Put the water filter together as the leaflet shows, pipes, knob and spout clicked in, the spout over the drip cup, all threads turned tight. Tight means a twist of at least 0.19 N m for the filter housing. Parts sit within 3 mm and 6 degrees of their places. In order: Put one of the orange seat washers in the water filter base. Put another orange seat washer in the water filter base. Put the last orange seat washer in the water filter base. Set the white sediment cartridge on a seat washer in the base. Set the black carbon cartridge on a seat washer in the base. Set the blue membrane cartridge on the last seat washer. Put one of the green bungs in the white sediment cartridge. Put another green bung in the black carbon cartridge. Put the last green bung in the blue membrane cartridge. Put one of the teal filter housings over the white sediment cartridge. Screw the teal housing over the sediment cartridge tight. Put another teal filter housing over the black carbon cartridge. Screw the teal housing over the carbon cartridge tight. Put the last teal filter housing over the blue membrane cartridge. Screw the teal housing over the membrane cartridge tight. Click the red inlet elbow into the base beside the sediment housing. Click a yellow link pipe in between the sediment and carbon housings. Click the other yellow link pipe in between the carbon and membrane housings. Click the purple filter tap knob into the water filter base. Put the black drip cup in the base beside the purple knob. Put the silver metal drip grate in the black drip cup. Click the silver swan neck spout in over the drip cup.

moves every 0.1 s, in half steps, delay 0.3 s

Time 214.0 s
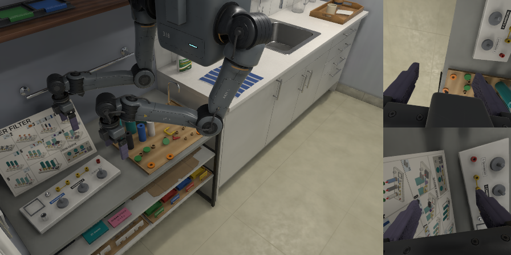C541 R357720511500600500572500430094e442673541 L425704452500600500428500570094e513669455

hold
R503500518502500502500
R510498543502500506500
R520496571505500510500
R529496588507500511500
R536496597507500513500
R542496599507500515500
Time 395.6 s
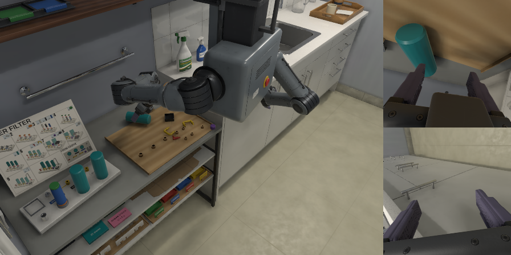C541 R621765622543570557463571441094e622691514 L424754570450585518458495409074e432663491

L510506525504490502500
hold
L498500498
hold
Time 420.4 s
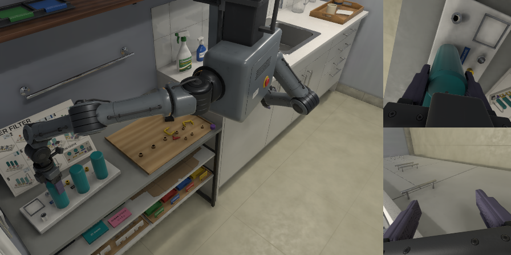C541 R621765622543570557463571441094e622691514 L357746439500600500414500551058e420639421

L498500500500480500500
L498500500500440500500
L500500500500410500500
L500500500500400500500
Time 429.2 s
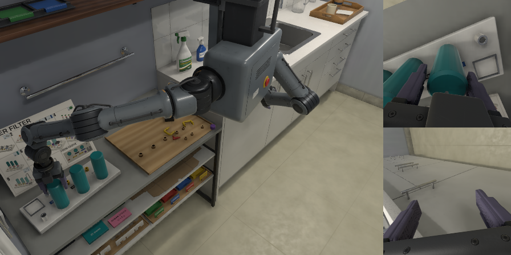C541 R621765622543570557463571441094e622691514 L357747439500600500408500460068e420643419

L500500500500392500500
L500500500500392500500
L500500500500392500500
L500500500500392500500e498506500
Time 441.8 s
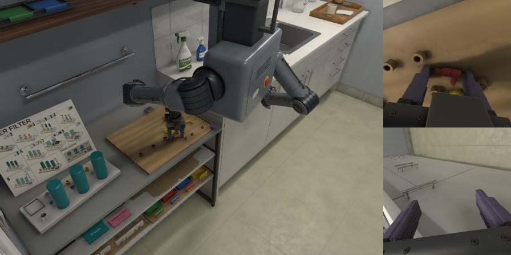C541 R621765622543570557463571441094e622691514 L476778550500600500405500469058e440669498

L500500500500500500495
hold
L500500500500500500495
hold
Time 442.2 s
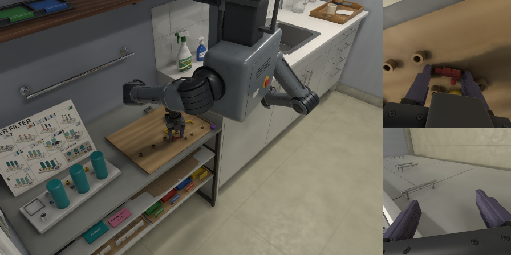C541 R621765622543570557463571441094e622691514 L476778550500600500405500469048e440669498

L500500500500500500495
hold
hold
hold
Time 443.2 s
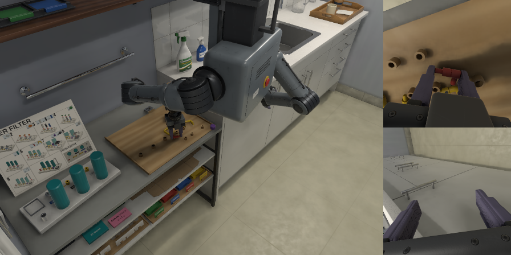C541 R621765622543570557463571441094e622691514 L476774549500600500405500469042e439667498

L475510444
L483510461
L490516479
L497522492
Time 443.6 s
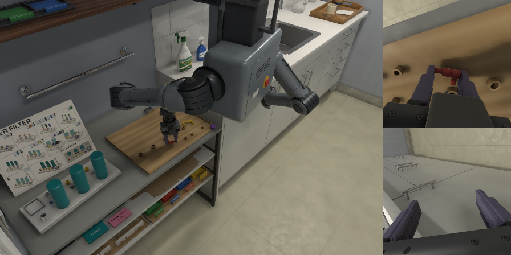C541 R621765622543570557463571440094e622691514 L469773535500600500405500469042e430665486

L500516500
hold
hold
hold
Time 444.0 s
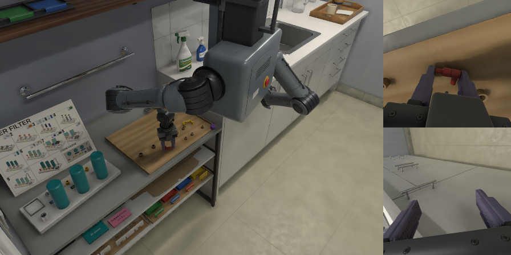C541 R621765622543570557463571440094e622691514 L467776529500600500405500469042e428666481

L500500500500500500517
hold
hold
hold
hold
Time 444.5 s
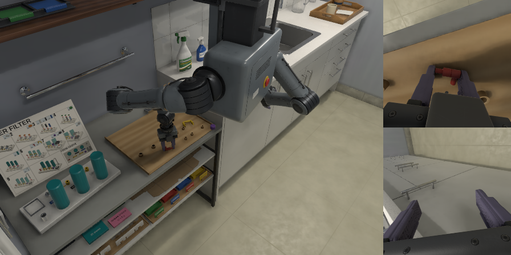C541 R621765622543570557463571441094e622691514 L467778529500600500405500469042e428666481

hold
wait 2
L500488500500494500500
L500476500498488498500
L498478498498478494500
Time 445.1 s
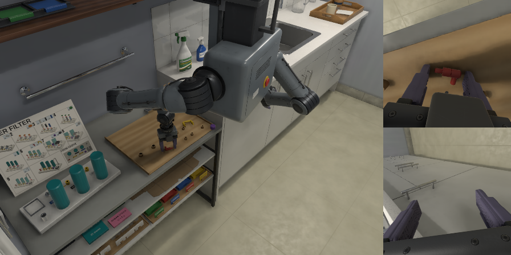C541 R621765622543570557463571441094e622691514 L467778529500600500405500469059e428666481

L498488498497468492497
L500494498495462492500
L500494500495462490500
L500494500495462490500
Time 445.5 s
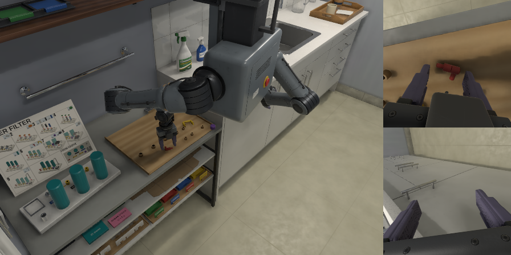C541 R621765622543570557463571441094e622691514 L467774529502600499408502460059e427665480

L498494496495462492500
L500494498495464492500
L500494500495464492496
L498494500495464492500
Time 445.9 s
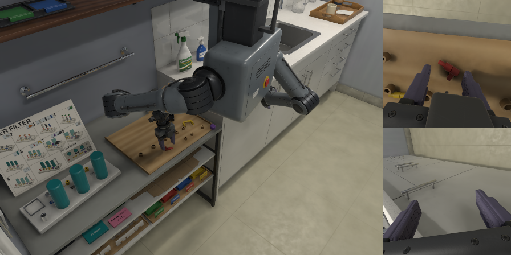C541 R621765622543570557463571441094e622691514 L466772529510599497426506433056e426667476

L498494500497464492500
L498494498497462490500
L500492498495462490500
L498492500495464492500
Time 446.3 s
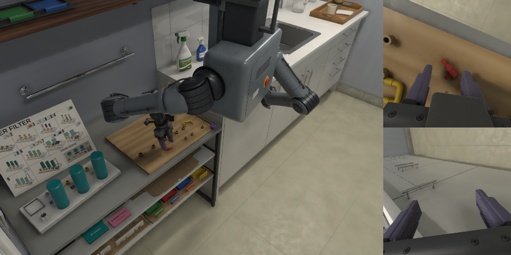C541 R621765622543570557463571441094e622691514 L466771529517599498448507415052e425669472

L498494502495464492496
L500494500495464490500
L500494498495462492495e496502476
L498492500497462492500
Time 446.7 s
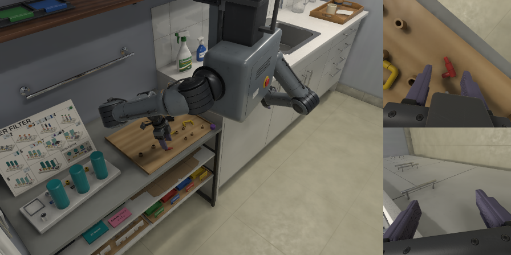C541 R621765622543570557463571441094e622691514 L466769529523597501475507403052e425670467

L496494502497464492500
L498494502495464490500
L500494500495464490500
L498494500498470494500
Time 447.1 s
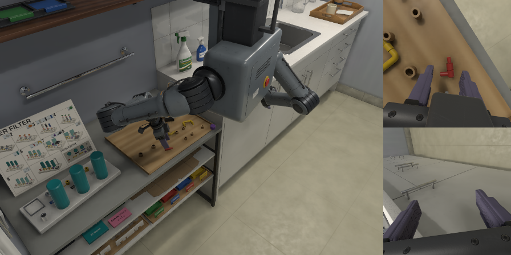C541 R621765622543570557463571441094e622691514 L465768529529596505504504400047e424672462

L498496500498478496500
L500498500500490498497
L500500502500498500497
L500500500500500500497
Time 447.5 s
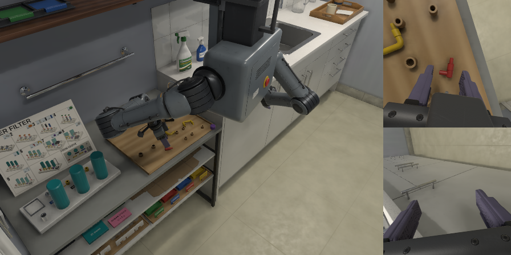C541 R621765622543570557463571440094e622691514 L465767529532594510528501404047e424673457

L500500500500500500497
hold
hold
L498524498
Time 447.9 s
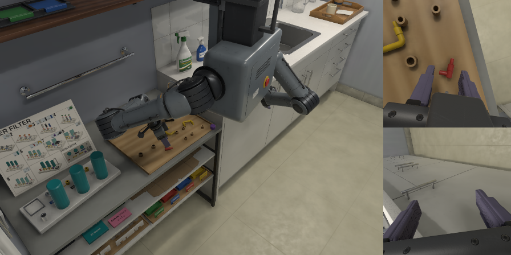C541 R621765622543570557463571441094e622691514 L465767529532594511531500405044e424674456

L498546498500502500500
L500548498
L500536500
L500518500500500500500
L500506500
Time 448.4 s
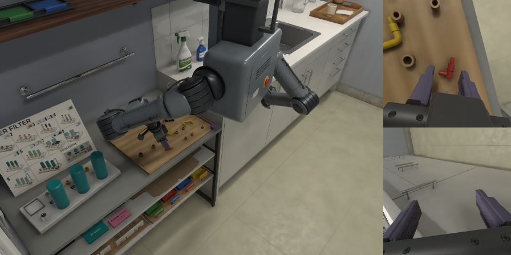C541 R621765622543570557463571441094e622691514 L465772528532594510531500405044e425676456

hold
L500500500500500500460
L500498500500500500460
L500500500500500500460
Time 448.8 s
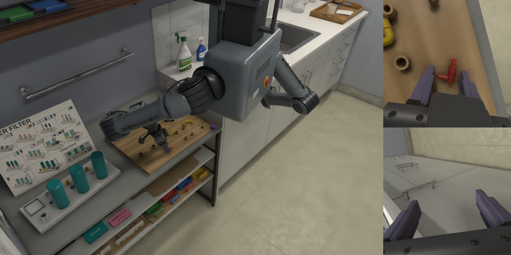C541 R621765622543570557463571441094e622691514 L465777529533594510530500405044e427678457

L500500500
hold
L500500500500500500470
hold
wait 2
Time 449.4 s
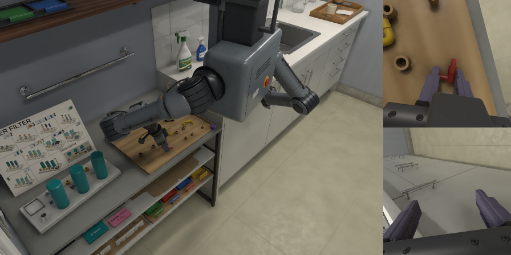C541 R621765622543570557463571441094e622691514 L465776529533594510530500405028e427678457

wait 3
L494476498500500502500
L486456495499502508500
L463462487498504520500
L444482480496506530500e484466501
L436492477495506535500
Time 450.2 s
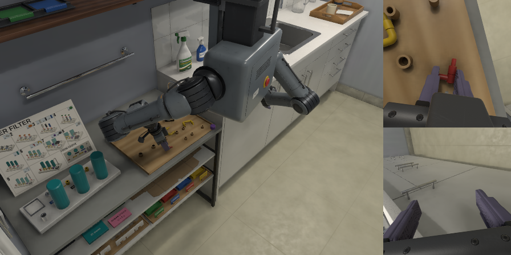C541 R621765622543570557463571441094e622691514 L464773528531594510530501405028e426677457

L434496479495506535500
L434496479495508535500
L434496477495508537500
L434494477497506536500
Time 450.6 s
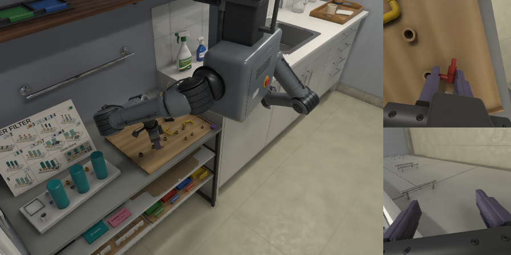C541 R621765622543570557463571441094e622691514 L452769524510599507526504403028e423671456

L434494477497506534500
L434494479495508535500
L434494479495508535500
L436492481497506536500
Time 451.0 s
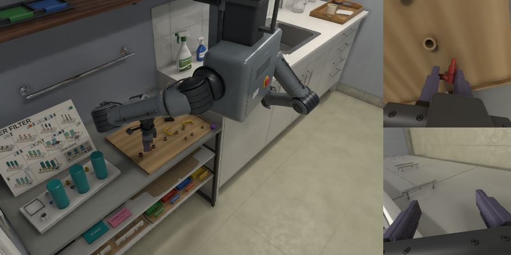C541 R621765622543570557463571441094e622691514 L437768519483598504519507402028e421667456

L436492479497506536500
L436492479495506535500e499494508
L434490479495506535500e499494508
L434490479497508536500e498492506
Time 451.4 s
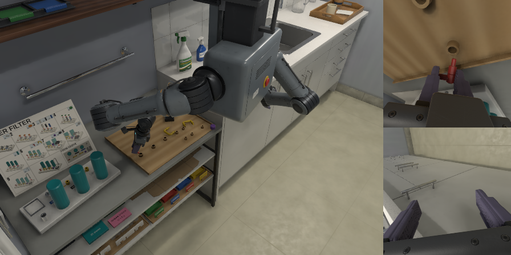C541 R621765622543570557463571441094e622691514 L423766515458591503511508401028e421665456

L436490479497508536500e500496504
L438490479495506535500
L438490481495506535500
L438488481497508536500
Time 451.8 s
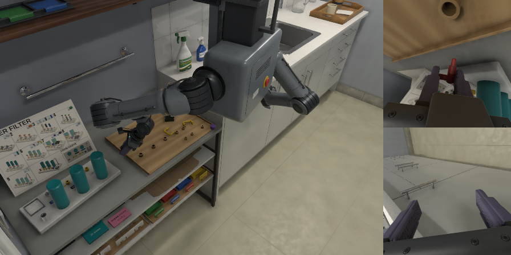C541 R621765622543570557463571441094e622691514 L408764510435576503504507400028e420664458

L438486481497508536500
L438488479497506534500
L442490481497506532500
L455490486496506526500
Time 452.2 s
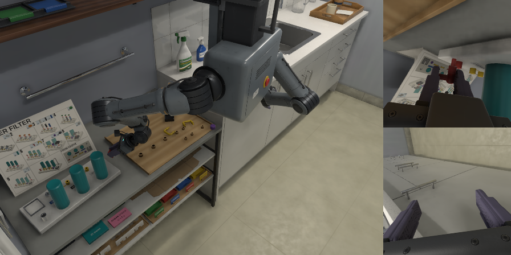C541 R621765622543570557463571441094e622691514 L394762506418556505497504400028e420663459

L467492491498504520500
L481496493
hold
L500500500500500500500
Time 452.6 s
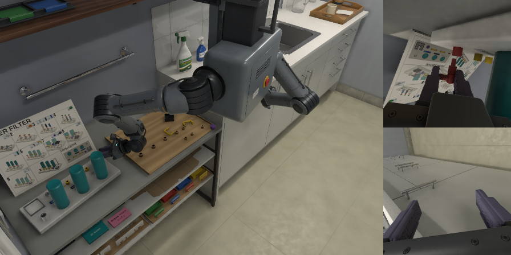C541 R621765622543570557463571441094e622691514 L383759503407537508492501400028e421662464

hold
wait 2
L500512500
L498522498
hold
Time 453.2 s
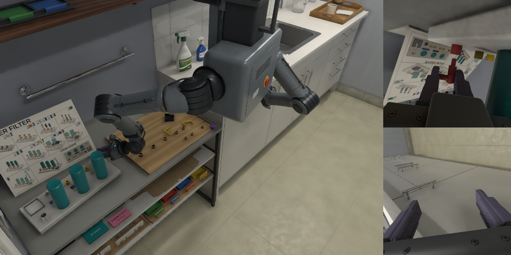C541 R621765622543570557463571441094e622691514 L382759502406534508491500400028e421663465

L500504500
hold
hold
L500508500
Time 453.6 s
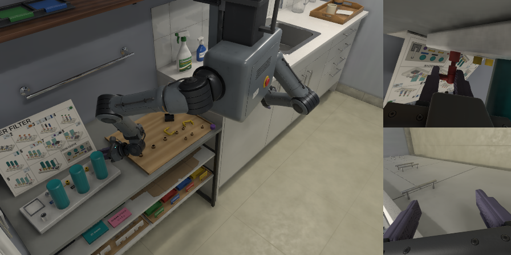C541 R621765622543570557463571441094e622691514 L381762502406534508491500400028e422664467

L500512500
L500508500
hold
hold
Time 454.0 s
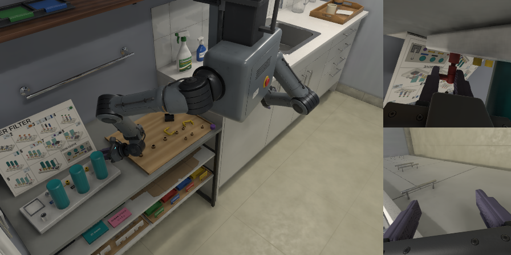C541 R621765622543570557463571441094e622691514 L381763502406534508491500400028e422665467

L500500500500500500517
hold
hold
hold
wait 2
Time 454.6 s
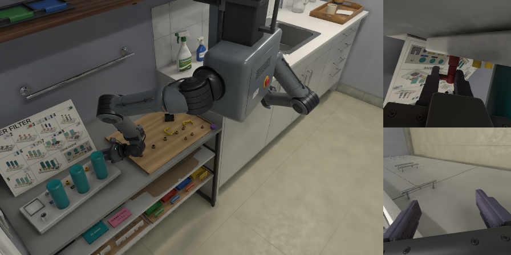C541 R621765622543570557463571441094e622691514 L381764502406534508491500400028e423665468

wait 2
L500488500499500490500
L500472498498498480500
L498458498498498472500e475428464
L502456500497498468500e471426444
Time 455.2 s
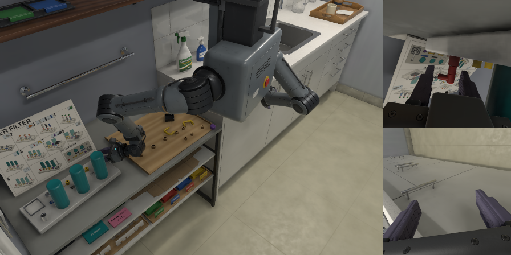C541 R621765622543570557463571441094e622691514 L381764502406534508491500400045e423665468

L504456500499498466500e478434430
L504462500499496464500e484448429
L502468500499496464500e490462433
L502476502499498464500e497476438
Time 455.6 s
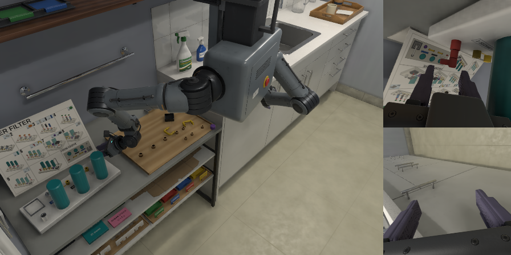C541 R621765622543570557463571441094e622691514 L382756502415552506493500400045e418652460

L502482500499498464500e502488446
L500488500499498464500
L498496500499498464500
L498502502499498466500
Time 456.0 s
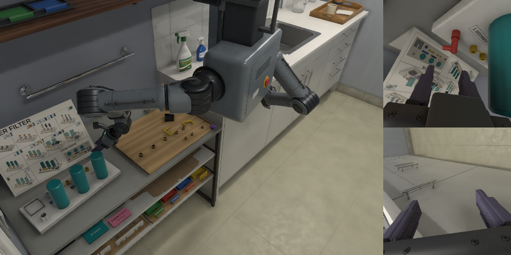C541 R621765622543570557463571441094e622691514 L382749502432573504495501400045e416643446

L500512500499498464500
L498516500499498464500
L498520500497496464500
L498522500497496464500
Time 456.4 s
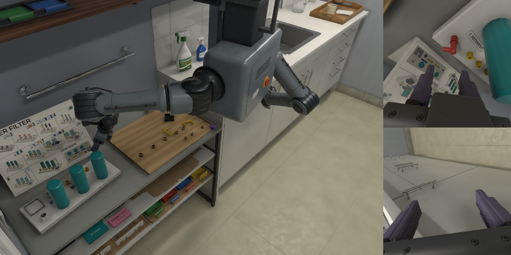C541 R621765622543570557463571441094e623691514 L382748502454589503497501400045e416641440

L498524500499498466500
L498524500499498468500
L500528500500498474500
L500532502501498482500
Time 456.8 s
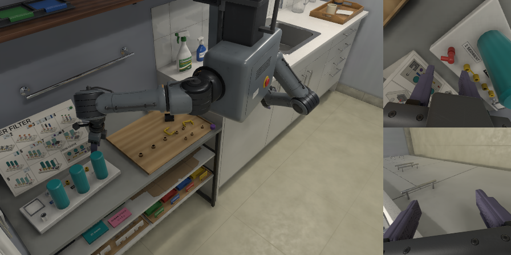C541 R621765622543570557463571441094e622691514 L382752502479598500499500400045e416642444

L500534500499500490500
L500532500
L500528500
L500522500
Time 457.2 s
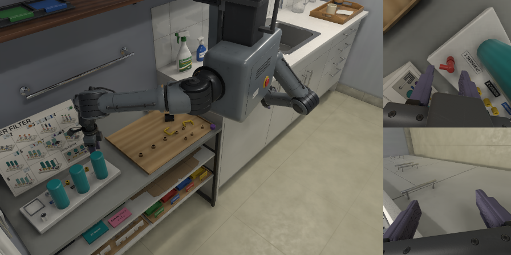C541 R621765622543570557463571441094e622691514 L381758502499600500501500400045e416647450

L500512500
hold
hold
L498500500500500500460
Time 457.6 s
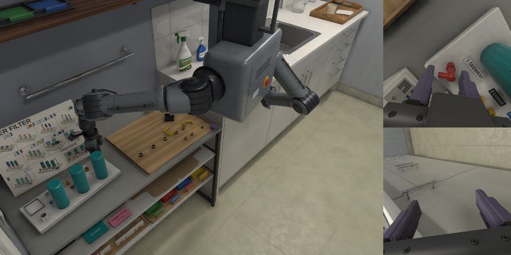C541 R621765622543570557463571441094e622691514 L381764502501600499500499400045e417651453

L500500500500500500460
L500500500500500500460
L500500498500500500460
L500500500500500500471
hold
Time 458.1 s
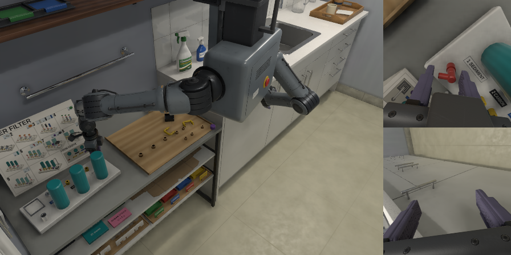C541 R621765622543570557463571441094e622691514 L381765502500600499500499400042e417652454

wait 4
L500500500500508500500
L500500500500518500500
L502500500500528500500
L502500500500534500500
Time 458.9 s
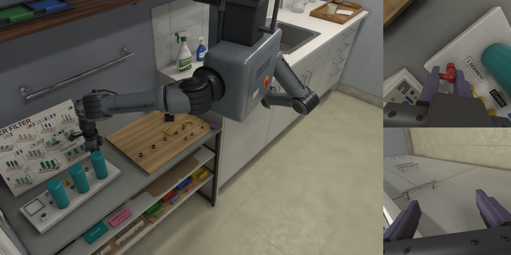C541 R621765622543570557463571441094e622691514 L381765502500600499500499400027e417652454

L502500500500534500500
L502500498500536500500e498484506
L502500498500536500500
L502500498500534500500e500496498
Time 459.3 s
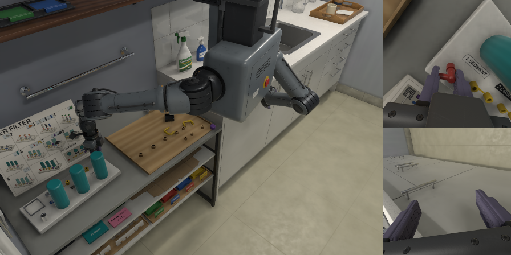C541 R621765622543570557463571441094e622691514 L382765502500600499481500402027e417651454

L502500498500534500500
L502500498500534500500e500504496
L500500498500528500500
L500500498500520500500
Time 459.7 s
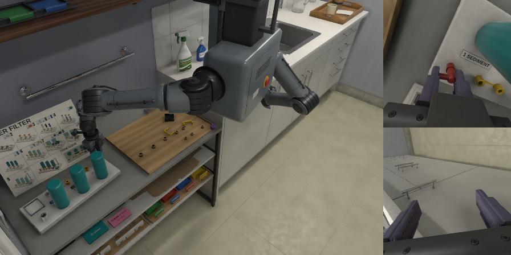C541 R621765622543570557463571441094e622691514 L382765502500600500456500410027e416648455

hold
L500500500500504502500
hold
L500500500500500500500
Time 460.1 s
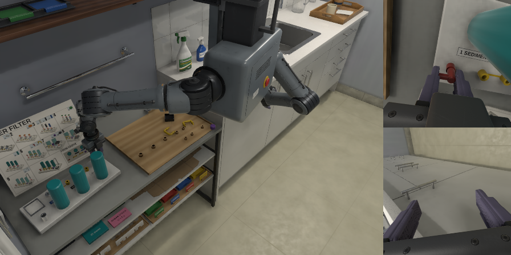C541 R621765622543570557463571441094e622691514 L383765502501600500438500422027e416649454

hold
L500508498
L502516498
L504524498
L506530498
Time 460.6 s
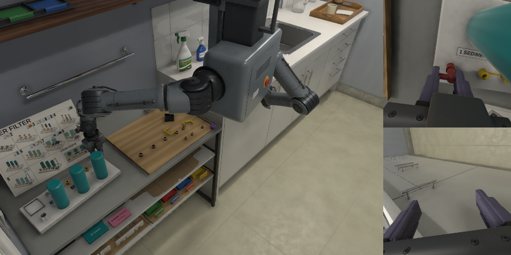C541 R621765622543570557463571441094e622691514 L383765502500600500436500423027e416648454

L506530496
L506530496
hold
hold
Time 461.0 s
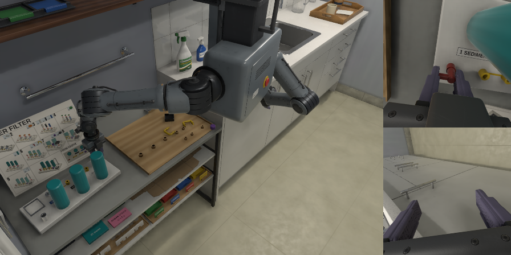C541 R621765622543570557463571440094e622691514 L383765502500600500436500423027e417649454

L504520496
L502510498
L500502498
L498494500
L498492500
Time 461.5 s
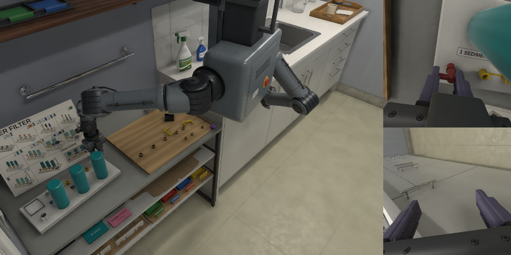C541 R621765622543570557463571441094e622691514 L383765502500600500436500423027e416649454

hold
hold
L498494500
L498498500498500500518
hold
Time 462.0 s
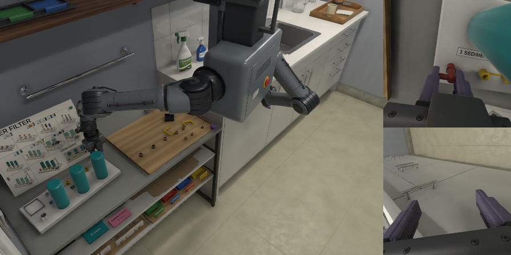C541 R621765622543570557463571441094e623691514 L383765502500600500436500423027e416649454

hold
hold
hold
hold
